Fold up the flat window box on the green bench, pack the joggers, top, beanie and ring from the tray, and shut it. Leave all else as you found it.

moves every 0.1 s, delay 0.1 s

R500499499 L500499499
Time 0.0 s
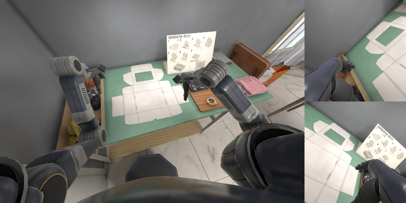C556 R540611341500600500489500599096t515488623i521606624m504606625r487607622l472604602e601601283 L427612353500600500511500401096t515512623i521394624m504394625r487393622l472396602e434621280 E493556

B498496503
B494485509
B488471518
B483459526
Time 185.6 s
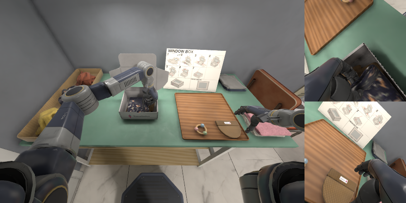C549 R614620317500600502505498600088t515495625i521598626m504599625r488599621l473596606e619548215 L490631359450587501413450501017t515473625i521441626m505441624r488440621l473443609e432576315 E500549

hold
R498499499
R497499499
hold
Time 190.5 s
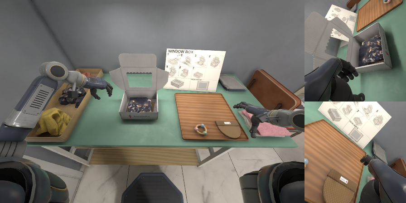C549 R614620318500600502505498600096t515463606i521630607m504630608r488631604l469625584e620549215 L431608353492598516412500452043t515482625i521424626m504424626r488424622l473422610e382589272 E500549

R499506500500494500500m500495505r500495504
R500511501500490500500i500495504m500495504r500495504l501496505
R500516502500486500500t500503503i500495504m500495504r500496504l501496504
R500519503499484500500
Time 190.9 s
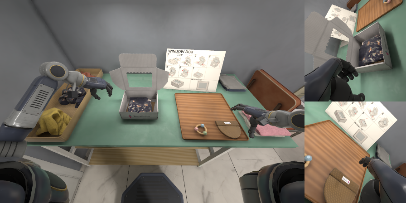C549 R614625318500600502491498600096t515469612i521623613m504624614r488624610l471619590e621556216 L431608353492598516412500452043t515482625i521425626m504424626r488424622l473422610e382589272 E500549

R500520503499482500500t500503502
R500520503500482500500t500501500i500498501
R500520503500482499500t500505502i500496502m500497501r500499500e503522514
R499519503500482499500t501500500i500499500m500499500
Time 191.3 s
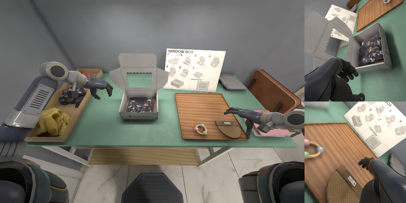C549 R614634320500600501464499593096t515472614i521620615m504621616r488622612l471618591e622568220 L431607353492598516412500452043t515482625i521424626m504424626r488424622l473422610e382589272 E500549

R499518503500483500500t500503502i500498501m500498500
R499516502500486500500t500507504i500496502m500498501
R500512501500490500500t500499499i500502499m500502499
R500507500500494500500t500497498
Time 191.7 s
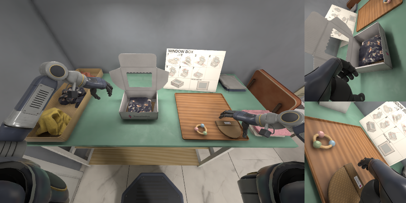C549 R613641321499600500445500584096t515477616i521617616m504619617r488622612l471618591e623576226 L431607353492598516412500452043t515482625i521424626m504424626r488424622l473422610e381589272 E500549

R500502500500497500500m500502499
hold
L499500499
hold
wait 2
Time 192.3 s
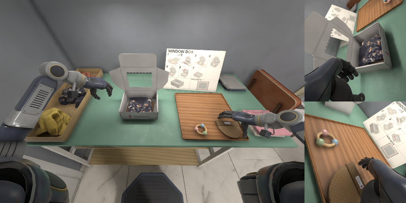C549 R613642322499600500443500582096t515473614i521621614m504621615r488622612l471618591e623577227 L431607353492598516412500452043t515482625i521424626m504424626r488424622l473422610e382589272 E500549

R501499499
hold
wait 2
R500507500
R499514501
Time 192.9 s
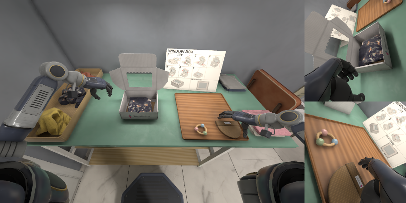C549 R614642322499600500443500582096t515473614i521621614m504621615r488622612l471618591e623577227 L431607353492598516412500452043t515482625i521424626m504424626r488424622l473422610e382589272 E500549

R497513503e500504506
R496508505500500499500
R495504507
R493501508500501500500
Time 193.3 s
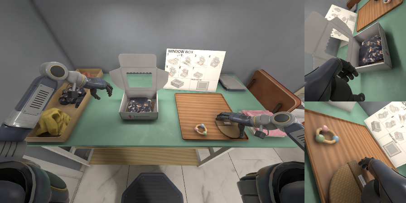C549 R613647324500600500443500582096t515473614i521621614m504621615r488622612l471618591e623579230 L431608353492598516412500452043t515482625i521424626m504424626r488424622l473422610e382589272 E500549

R495499504500503500500
R499499500500506500500
R501499497500509500500
R501499497500512500500
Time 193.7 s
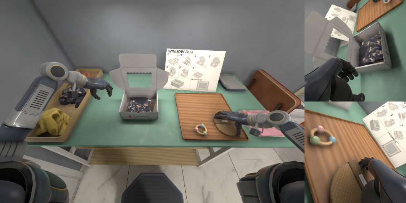C549 R611647325500600500449500586096t515473614i521621614m504621615r488622612l471618591e623578229 L431608353492598516412500452043t515482625i521424626m504424626r488424622l473422610e382589271 E500549

R500499498500515500500
R499499499500517500500e502485496
R499500499500517500500
R499500499500516500500
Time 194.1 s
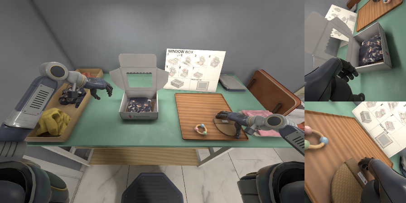C549 R612647325500600500470500595096t515473614i521621614m504621615r488622612l471618591e623573227 L431608353492598516412500452043t515482625i521424626m504424626r488424622l473422610e382589272 E500549

R499500499500513500500
R499499499500509500500
R499499499500505500500e501492503
Rt501498499e501495503
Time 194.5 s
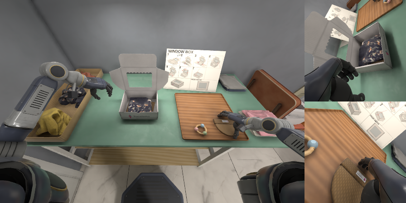C549 R611647325499600500486500599096t514474615i521621614m504621615r488622612l471618591e624568227 L431608353492598516412500452043t515482625i521424626m504424626r488424622l473422610e382589271 E500549

hold
Rt501498499
Rt501502502i500497503m500497503r500497503l500498502
R500499498t501510507i500489508m500489508r500489508l501491508
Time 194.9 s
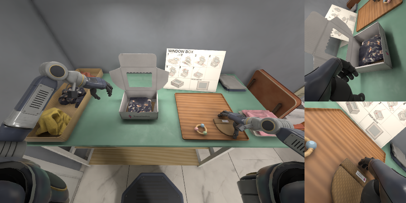C549 R611647325500600500487500599096t514474615i521621615m504621616r488622612l471618591e624568227 L431607353492598516412500452043t515482625i521424626m504424626r488424622l473422610e382589272 E500549

R501499497500501500500i500487508m500488508r500488508l500490508
R501499497t500507503i500485507m500485507r500487506l500489508
R500500496499502500500t500510504i500485504m500483505r500487503l500491506
R500501496499503500500t500507502i500499500m500484503r500488501l501491505
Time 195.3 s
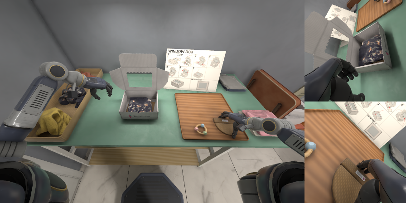C549 R612645325500600501488499599096t515480620i521608623m504614622r488607621l472606601e624567226 L431608353492598516412500452043t515482625i521424626m504424626r488424622l473422610e382589272 E500549

R501501495t500506503m500485503r500488500l501493504
R501501494498502500500i500503499m500489502r500495500l500495502
R500500494498503500500m500491501r500501500
R500500495m500486501l500494502
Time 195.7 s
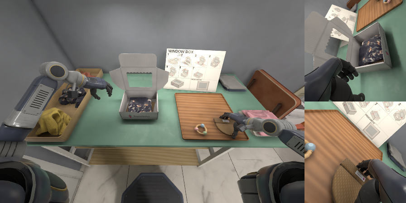C549 R611645324500600501492499600096t516482621i521609622m504604624r487598621l472596606e624565225 L431608353492598516412500452043t515482625i521424626m504424626r488424622l473422610e382589272 E500549

R501500496t499505502m500497501r500501500l500498501
R501500497499501500500t500509503i500498501l500505498
R500500499t500513504i500495502m500497501
Rt500514504i500494502m500494501
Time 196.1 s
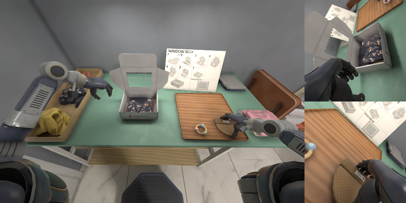C549 R612644322500600501494499600096t516485622i521609622m504603625r487600621l472597606e624565224 L431607353492598516412500452043t515482625i521424626m504424626r488424622l473422610e382589272 E500549

R500500500r500499501
Rt499512503i500494502m500492500r500496501
Ri500494502r500498500l500499500
hold
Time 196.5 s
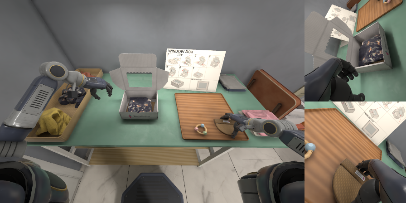C549 R611644323500600500494500600096t515489623i521607623m504601625r487599622l472599605e624565224 L431608353492598516412500452043t515482625i521424626m504424626r488424622l473422610e382589272 E500549

hold
hold
R500494499t500511503i500493503m500491501r500498500l500499501
R500488499
R500482499e500487500 Le501500501
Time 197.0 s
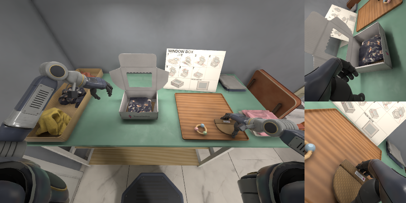C549 R611642323500600500494500600096t515490624i522605624m504599625r487597621l472598605e624564224 L431607353492598516412500452043t515482625i521424626m504424626r488424622l473422610e381589272 E500549

R499479499500501500500t501511503i499494502r500498500
R500473499500502500500
R500467499500502500500
R500464499500502500500e497478497
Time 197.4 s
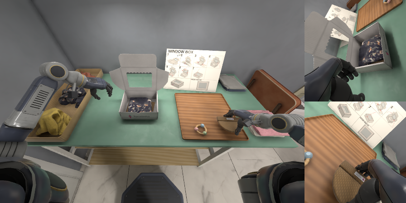C549 R612631322500600500496500600094t516492624i521604625m504597626r487595621l472598606e623557222 L431608353492598516412500452043t515482625i521424626m504424626r488424622l473422610e382589272 E500549

R499464500500502500500
R499470500500502500500
R500478499t500509502i500495502r500499500l500499501
R500488499
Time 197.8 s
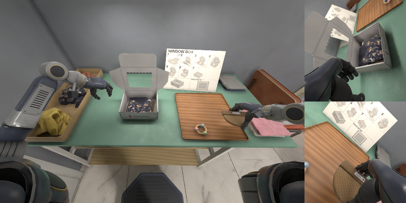C549 R612618323500600500499500600091t516494625i521603625m504596626r487595621l472598606e622549221 L431608353492598516412500452043t515482625i521424626m504424626r488424622l473422610e382589272 E500549

hold
hold
Rt499508501m500495500r500499500
R498500499
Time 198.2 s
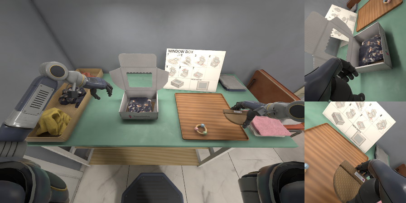C549 R611617323500600500499500600089t516495625i521602625m504596626r487594621l472595607e622549221 L431608353492598516412500452043t515482625i521424626m504424626r488424622l473422610e382589272 E500549

R489499502
R477498507500501500500t500507501i500495501m500494500r500498500l500499500e501486516
R464498512
R454498515e504491530
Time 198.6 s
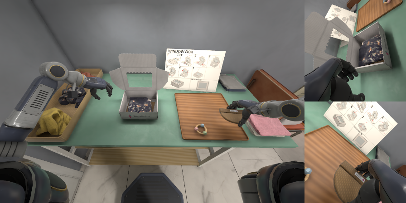C549 R602617326500600500500500600086t515496625i521600626m504594626r488592621l473592608e622544227 L431608353492598516412500452043t515482625i521424626m504424626r488424622l473422610e382589272 E500549

R450498516501500500500t500509501m500494500e506504533
R449497517501501500500e505507540
R448497517e502504547
R448498517501501500500e498502551
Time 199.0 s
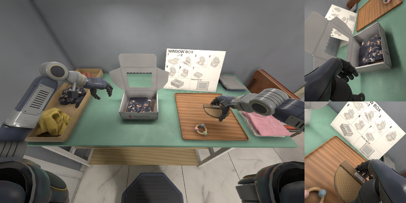C549 R580616334500600500500500600084t515497625i521599626m504594626r488592621l473591608e624546244 L431608353492598516412500452043t515482625i521424626m504424626r488424622l473422610e382589272 E500549

R448498517e494504554
R448498517e489504556
R448497517501501500500e485512557
R448497516t500508501i500497501r500499500l499502499e481520556
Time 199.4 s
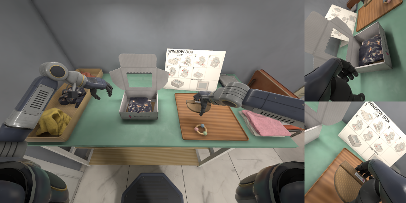C549 R558616342500600501501499600083t515498625i521599626m504593626r488592621l473591608e620548268 L431608353492598516412500452043t515482625i521424626m504424626r488424622l473422610e382589271 E500549

R448498515e474514555
R448499514e469507552
R447499513e464504549
R447499512501501501500e459503545
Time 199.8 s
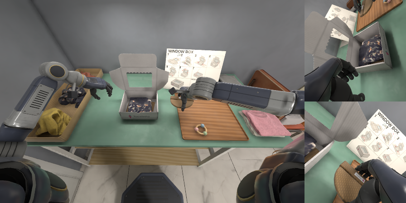C549 R535615348500600502502498600083t515498625i521599626m504593626r488591621l473590609e607553290 L431608353492598516412500452043t515482625i521424626m504424626r488424622l473422610e382589271 E500549

R447500511e455502541
R447500510e454503536
R447500509e451505532
R447500508e451506527
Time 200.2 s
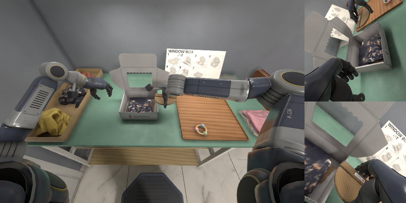C549 R512616353500600502503498600082t515499625i521599626m504593626r488591621l473590609e587554306 L431608352492598516412500452043t515482625i521424626m504424626r488424622l473422610e382589271 E500549

R447500508e448505523
R447501508e449505518
R448503508e447507514
R452507508e452508509
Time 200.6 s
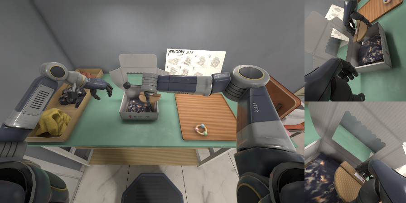C549 R488617358500600502503498600082t515499625i521599626m504593626r488591621l473590609e565556315 L431608352492598516412500452043t515482625i521424626m504424626r488424622l473422610e382589271 E500549

R466519507
R482531505
R494533503
R500528501e495514500
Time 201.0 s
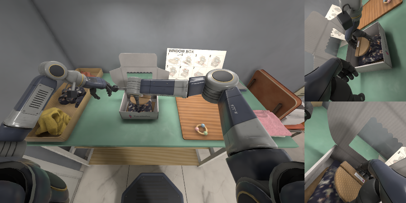C549 R478627361500600502503498600082t515499625i521599626m504593626r488591621l473590609e554563316 L431607352492598516412500452043t515482625i521424626m504424626r488424622l473422610e382589271 E500549

R501522500
R501516499500500500500
R501508499
hold
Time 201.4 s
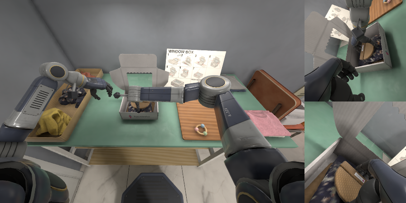C549 R478635361500600502502498600082t515499625i521599626m504593626r488591621l473590609e553567316 L431608352492598516412500452043t515482625i521424626m504424626r488424622l473422610e382589271 E500549

hold
Rt500505501i500499500m500497500l499502499
Rt500502500m500499500l500501500
Rt500499500i500501500m500501500r500501500
Rt500498500i500502500m500502500r500503500l500503499
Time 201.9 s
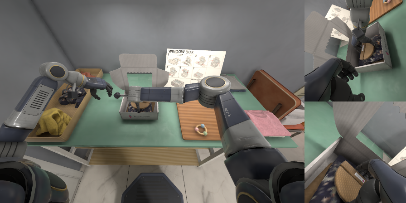C549 R478635361500600502502498600083t515498625i521599626m504593626r488591621l473590609e553567316 L431608352492598516412500452043t515482625i521424626m504424626r488424622l473422610e382589271 E500549

Rt500497500i500503499m500503500r500504500l500503499
Rt500496500i500504499m500504500r500505500l500504498
Rt500487496i500514493m500517497r500518497l499515492
Rt500479491i500518490m500518495r500519496l499519489
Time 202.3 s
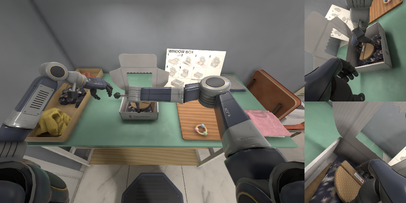C549 R478635361500600502502498600096t515492624i521605625m504601625r487601621l473595607e553567316 L431608352492598516412500452043t515482625i521424626m504424626r488424622l473422610e382589271 E500549

R501500499t500484492i500514492
Rt500495497i500502498r500505498
Ri500497501
R501499499t500503501
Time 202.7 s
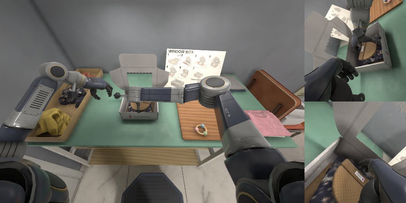C549 R478635361500600502502498600096t515479618i521615619m504614621r487615617l473610598e553567316 L431608352492598516412500452043t515482625i521424626m504424626r488424622l473422610e382589271 E500549

hold
hold
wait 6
R501498499
R501491499
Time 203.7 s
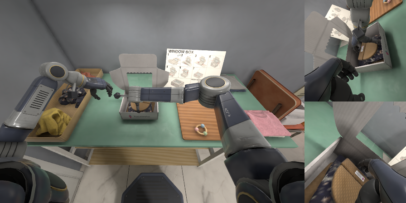C549 R478635361500600502502498600096t515480618i521613619m504614621r487615617l472610598e553567316 L431608352492598516412500452043t515482625i521424626m504424626r488424622l473422610e382589271 E500549

R501482499
R502476498
R504474496e504485500 Le500500501
R504475496e503485500
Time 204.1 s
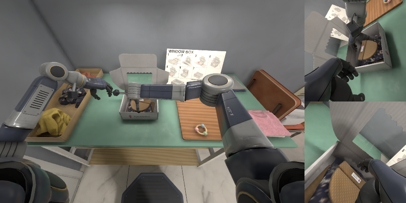C549 R478628360500600502503498600096t515480618i521613619m504614621r487615617l472611598e555562316 L431608352492598516412500452043t515482625i521425626m504424626r488424622l473422610e382589271 E500549

R503480497e502490500
R502489498e500496500
Re499499500
hold
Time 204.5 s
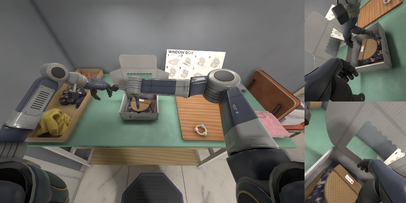C549 R479621360500600502503498600096t515480618i521613619m504614621r487615617l472611598e556560316 L431608352492598516412500452043t515482625i521424626m504424626r488424622l473422610e382590271 E500549

R501499499
R503498498t500503502i500498502m500496503r500496503l500492506
R512495495t500510505i500491505m500488504r500488504l500491506
R523492492499500500500t500511505i500490505m500487503r500487504
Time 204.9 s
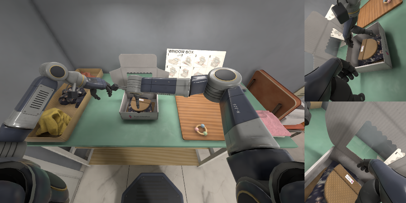C549 R480621359500600502502498600096t515482619i521612620m504612623r487612619l473605602e558559316 L431608352492598516412500452043t515482625i521425626m504424626r488424622l473422610e382589271 E500549

R535490488498502500500t500509504i500489504m500489502r500489502l500496502e532492495
R544490486498504500500t500506502i500492502e538490492
R549493485499506500500t500496498i500496501m500498500e541492489
R552496485500508500500t500506501i500493501m500496500e541495486
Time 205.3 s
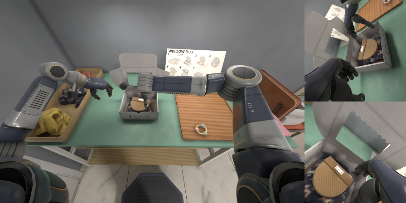C549 R496617354500600500506500600091t515493624i521599625m504599625r488599622l473599605e574555312 L431608352492598516412500452043t515482625i521424626m504424626r488424622l473422610e382589271 E500549

R552499485500510500500t500503500i500499500m501500500l499504498e539496484
R552500485499511500500t500507502i500496501m500497500l499500500e537497482
R552501484499511500500t499500500i500503499m500502500l500499501e537499479
R552503483500510500500t500499500e538499475
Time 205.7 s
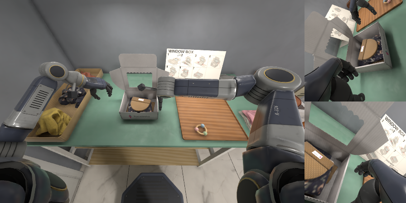C549 R518617348499600500521500598084t515497625i521595626m504596625r488599622l472600604e591554304 L431608353492598516412500452043t515482625i521424626m504424626r488424622l473422610e382589271 E500549

R551506480500509499500m500502500e536499473
R549508477499509499500e534500471
R546511474499509500500e531502469
R545513473500508500500e531503465
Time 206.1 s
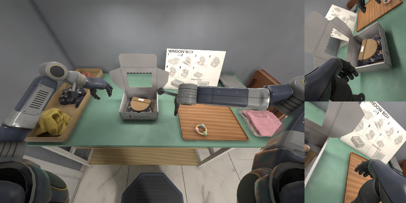C549 R540619339500600500535500594088t515495625i521598625m504598625r488599622l472599605e607554291 L431608353492598516412500452043t515482625i521424626m504424626r488424622l473422610e382589271 E500549

R545513473500508500500e530502461
R545512473500508500500e527501458
R542512474500507499500e522501459
R539511476500507499500e519501459
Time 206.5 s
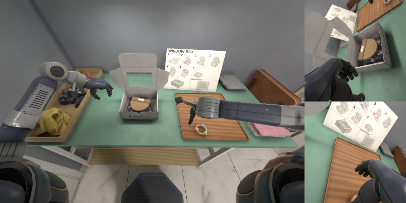C549 R559625327500600500546500589088t515495625i521598625m504598625r488599622l472599605e619554272 L431608353492598516412500452043t515482625i521424626m504424626r488424622l473422610e382589271 E500549

R531509480499506500500e513502465
R522506486499504500500e508499475
R511503493
hold
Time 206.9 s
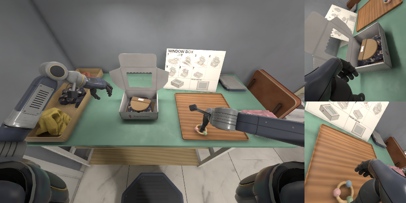C549 R571629320500600500552500585088t515495625i521598625m504598625r487599622l472599605e623554261 L431608353492598516412500452043t515482625i521424626m504424626r488424622l473422610e382589272 E500549

R500500499
hold
R500501499
R500508499
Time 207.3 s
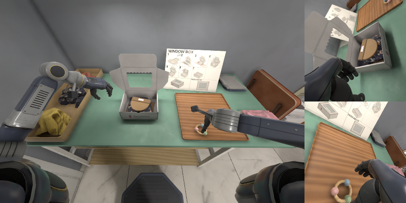C549 R571629320500600499552500585088t515495625i521598625m504598625r487599622l472599605e623554260 L431608353492598516412500452043t515482625i521424626m504424626r488424622l473422610e382589271 E500549

R501516499
R501522499
R501524499e499517505
R500520499e499513506
